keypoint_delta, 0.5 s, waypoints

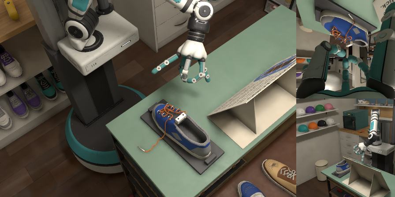R 58 916 719, -26 71 -65, 37 -55 -75, 12, tips 0 -14 133, 113 -37 129, 8 11 133, -8 11 132, -112 -37 129. Base. Camera 1114, -7 81 58, 100 8 0

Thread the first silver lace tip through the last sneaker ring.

R505516497478473481506513510t500500500i500500500m500500500r499500501l500500500 B500500500
